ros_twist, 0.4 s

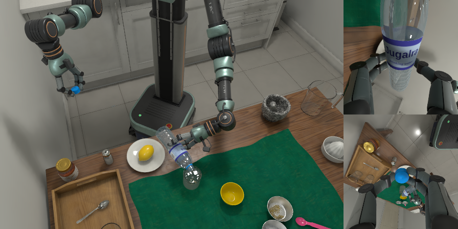R 671 -16 1091, 6 23 -97, -100 -1 -7, 21, tips 0 -19 145, 12 20 145, -12 19 146. L 616 363 872, 59 -70 -41, 37 -21 90, 49, tips 0 33 145, 12 -33 146, -12 -33 146. Camera 1119 576 1800, -55 -25 -79, -42 91 1

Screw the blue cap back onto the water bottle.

right_twist: {linear: {x: 0.000, y: 0.000, z: 0.000}, angular: {x: 0.00, y: 0.00, z: 0.00}}
right_gripper: {position: 0.006}
right_thumb: {thumb_x: 0.000, thumb_y: 0.000, thumb_z: 0.000}
right_index: {index_x: 0.000, index_y: 0.000, index_z: 0.000}
right_middle: {middle_x: 0.000, middle_y: 0.000, middle_z: 0.000}
left_twist: {linear: {x: 0.000, y: 0.000, z: 0.000}, angular: {x: 0.00, y: 0.00, z: 0.00}}
left_gripper: {position: 0.034}
left_thumb: {thumb_x: 0.000, thumb_y: 0.000, thumb_z: 0.000}
left_index: {index_x: 0.000, index_y: 0.000, index_z: 0.000}
left_middle: {middle_x: 0.000, middle_y: 0.000, middle_z: 0.000}
